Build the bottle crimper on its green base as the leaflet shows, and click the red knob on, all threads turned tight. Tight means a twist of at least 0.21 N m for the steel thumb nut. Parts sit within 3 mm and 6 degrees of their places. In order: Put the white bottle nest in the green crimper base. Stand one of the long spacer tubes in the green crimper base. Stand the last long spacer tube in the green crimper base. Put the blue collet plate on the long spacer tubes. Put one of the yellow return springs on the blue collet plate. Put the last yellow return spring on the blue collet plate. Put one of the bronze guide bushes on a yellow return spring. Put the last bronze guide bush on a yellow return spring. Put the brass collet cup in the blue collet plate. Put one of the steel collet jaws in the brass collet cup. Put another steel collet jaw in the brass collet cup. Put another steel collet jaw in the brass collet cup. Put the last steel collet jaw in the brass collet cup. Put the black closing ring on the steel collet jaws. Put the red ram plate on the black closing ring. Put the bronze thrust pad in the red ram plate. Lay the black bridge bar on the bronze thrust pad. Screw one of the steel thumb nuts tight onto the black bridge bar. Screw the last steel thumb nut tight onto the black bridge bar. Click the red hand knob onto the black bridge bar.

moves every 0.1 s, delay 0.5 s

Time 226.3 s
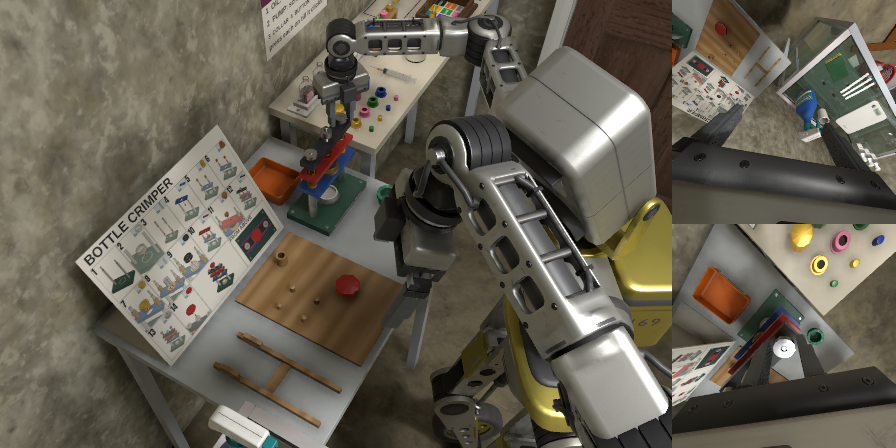C552 R506744521500600500584500554035e578687516 L517658355471596500503501400110e564627293

hold
R500500500500500500477
hold
hold
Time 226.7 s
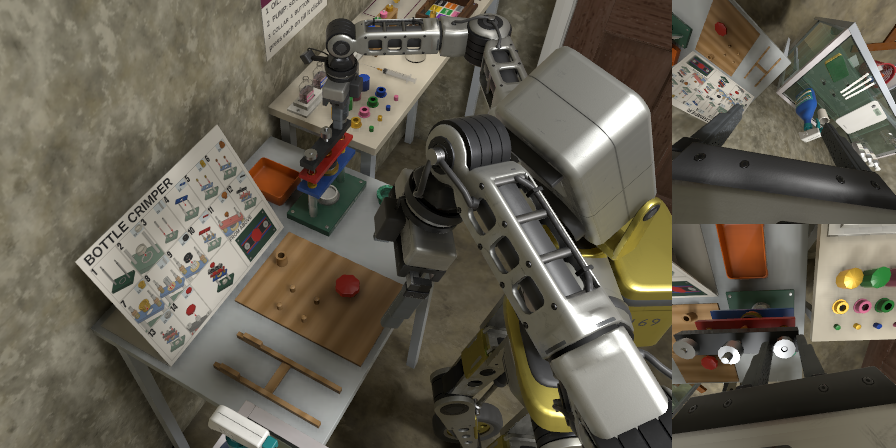C552 R506744521500600500529500596035e578687516 L517658355471596500503501400110e564627293

hold
R500500499500509500500
R500500499499530500500
R500500499499547500500
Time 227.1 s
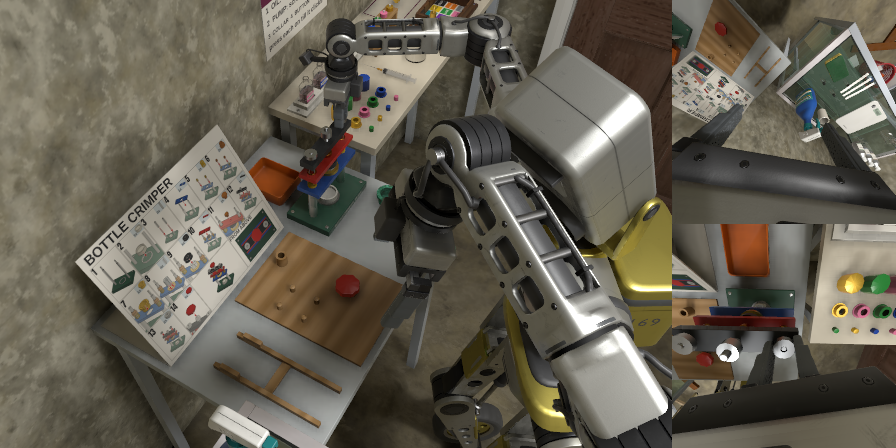C552 R506744521500600500527500596027e578687516 L517658355471596500503501400110e564627293

R500500499500553500500
R500500499500553500500
R500500500500554500500
R500500500500554500500
R500500500500554500500
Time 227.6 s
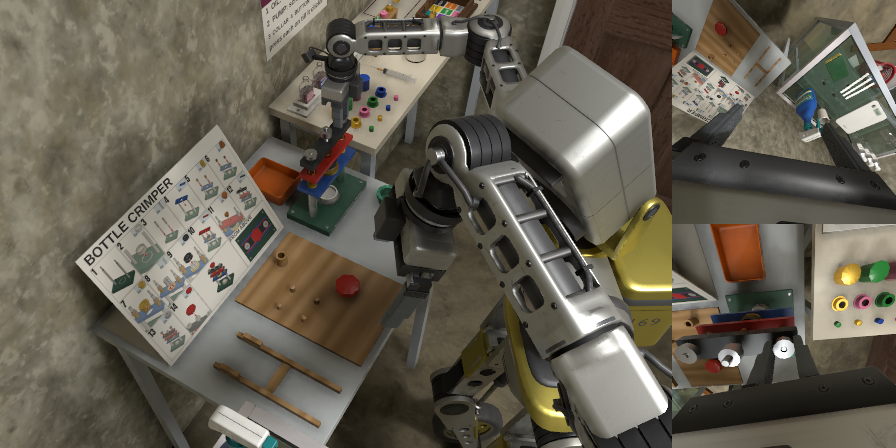C552 R506744521500600500546500589027e578687516 L517658355471596500503501400110e564627293

R500500500500554500500
R500500500500554500500
R500500500500555500500
R500500500500555500500
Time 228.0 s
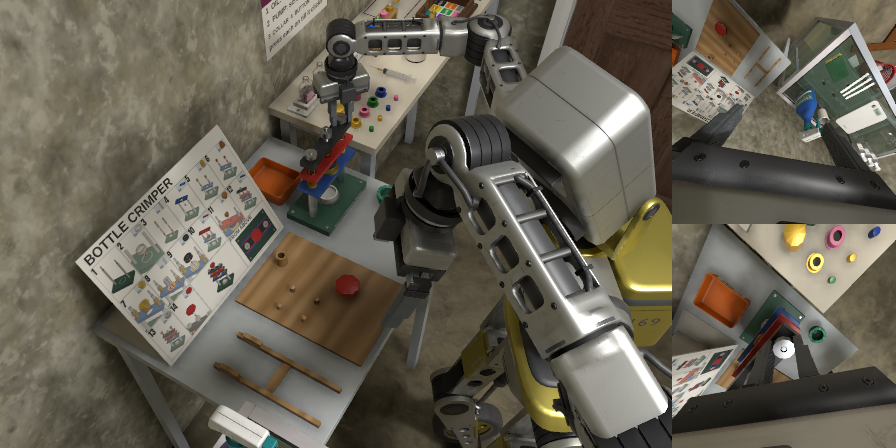C552 R506744521500600500596500528027e578687516 L517658355471596500503501400110e564627293

R500500499500554500500
R500500499500554500500
R500500499500554500500
R500500499500554500500
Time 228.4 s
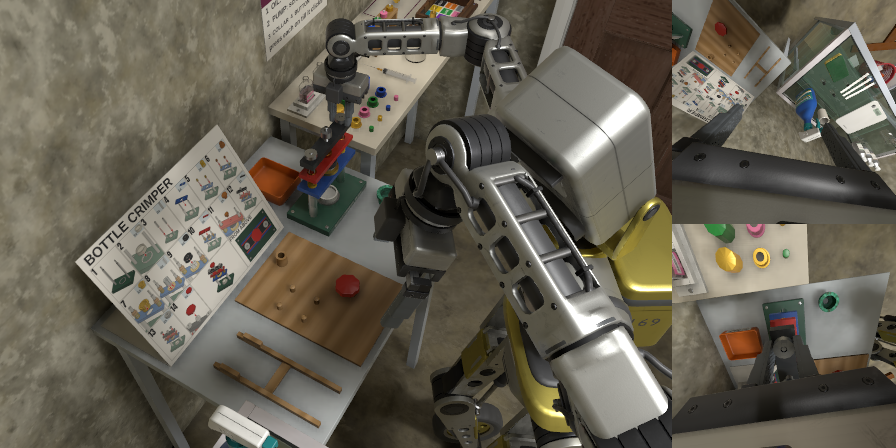C552 R505744521500600500586500449027e577687516 L517658355471596500503501400110e564627293

R500500499500554500500
R500500499500554500500
R500500499500554500500
R500500499500554500500
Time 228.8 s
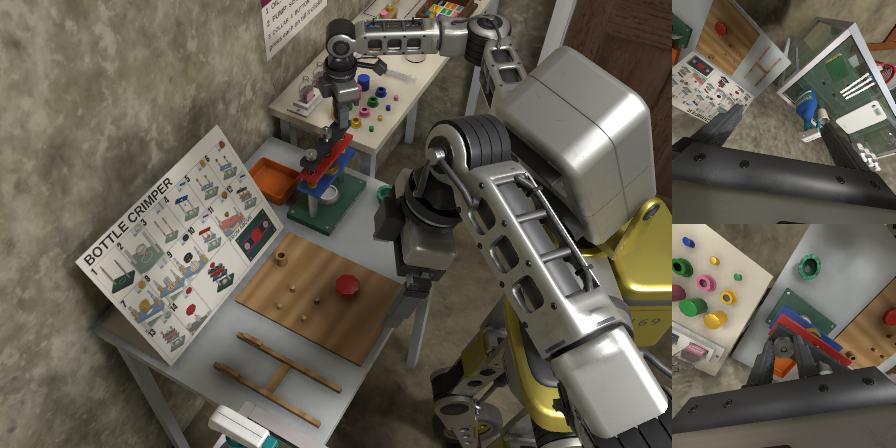C552 R505744521500600500521500402027e577687516 L517658355471596500503501400110e564627293

R500500499500554500500
R500500499500554500500
R500500499500554500500
R500500499500554500500
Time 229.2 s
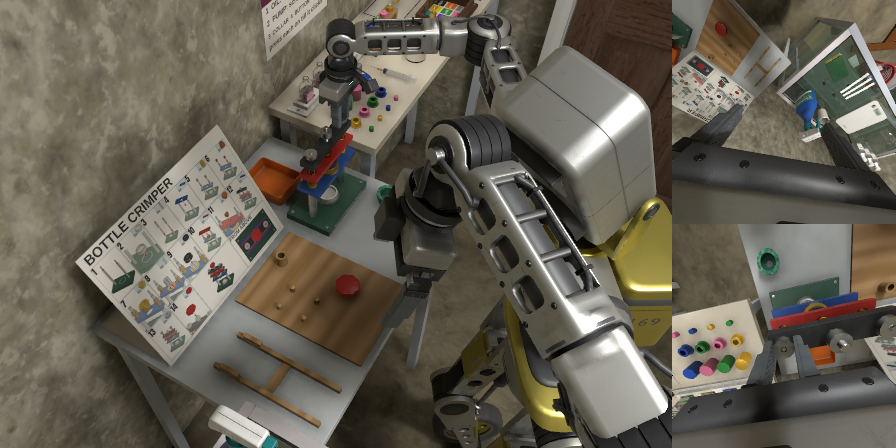C552 R505744521500600500443500418027e577687516 L517658355471596500503501400110e564627293

R500500499500554500500
R500500499499554500500
R500500499499554500500
R500501499500554500500
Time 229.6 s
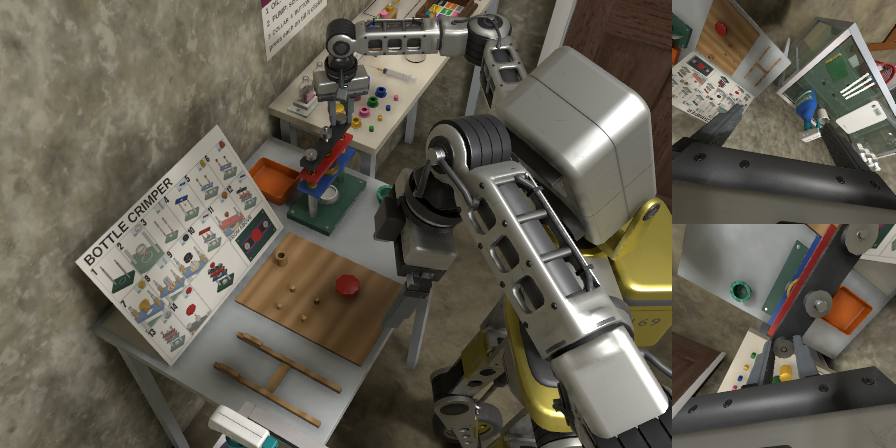C552 R505744521500600500401500486027e578687516 L517658355471596500503501400110e564627293

R500500499500546500500
R500500499500525500500
hold
hold
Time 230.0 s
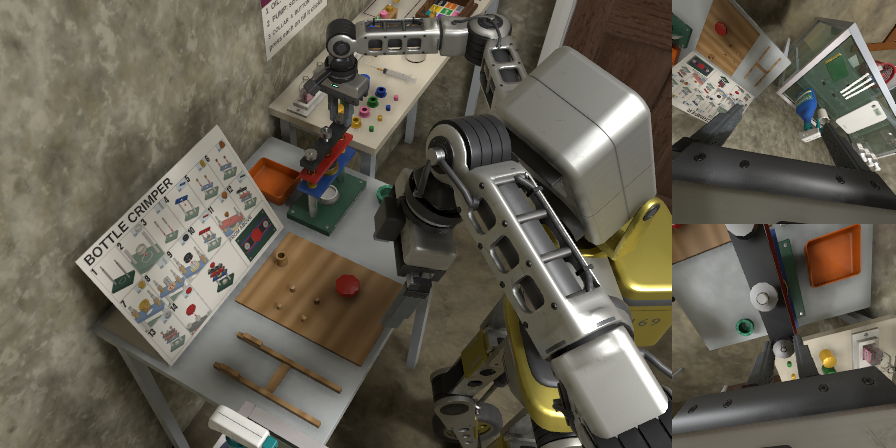C552 R506744521500600500416500555027e578687516 L517658355471596500503501400110e564627293

R499500499500500500510
R499500499500499500508
R500500500500499500500
hold
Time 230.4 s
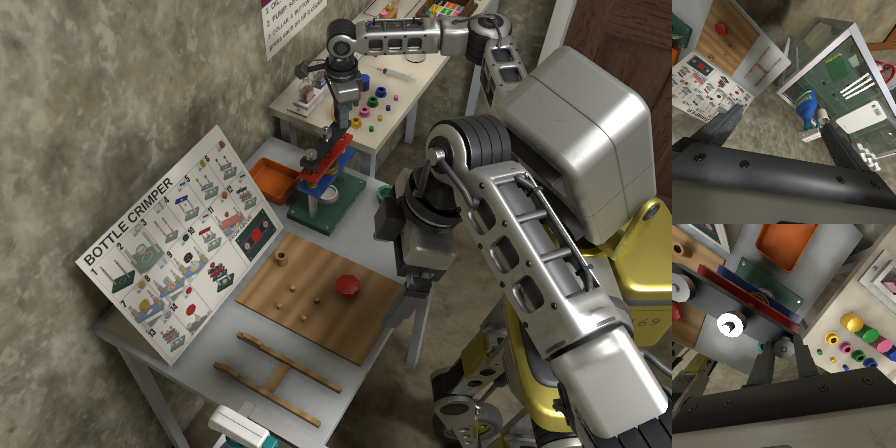C552 R506744521500600500474500597027e578687516 L517658355471596500503501400110e564627293

R500500500500499500500
R500500500500482500500
R500500500500460500500
R500500500500448500500
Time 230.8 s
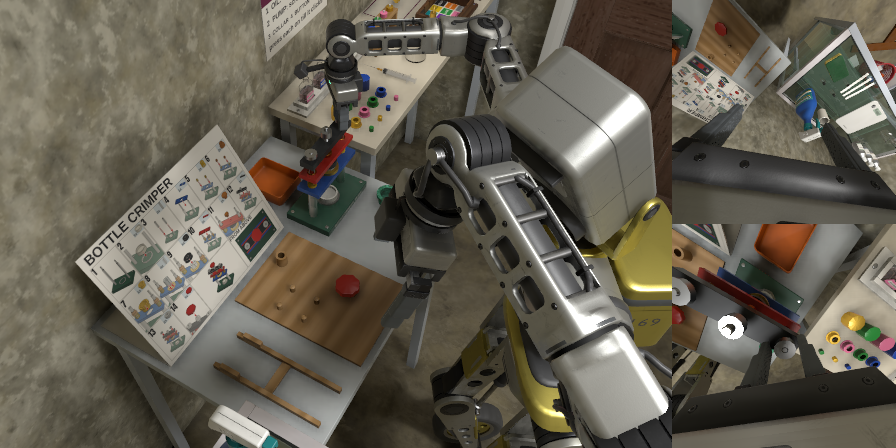C552 R505744520500600500475500597037e577687516 L517658355471596500503501400110e564627293

R500500500500446500500
R500500500500446500500
R500500500500446500500
R500500500500446500500
